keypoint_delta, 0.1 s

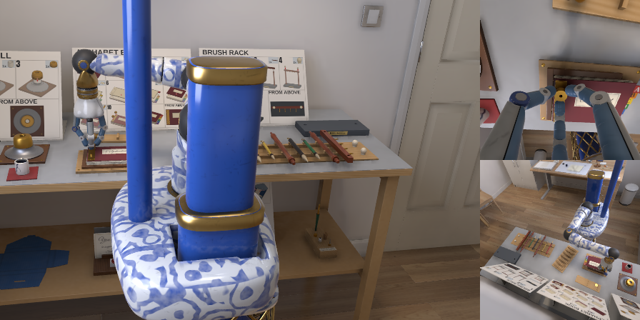R -419 622 1447, 1 100 2, 98 0 -22, 19, tips 0 -16 147, 16 9 147, -16 9 147. Base. Camera 1476, 3 41 91, 100 -6 0

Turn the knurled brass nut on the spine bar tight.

R500500500517501497484501504t500509495i486492492m512494493 B500500500
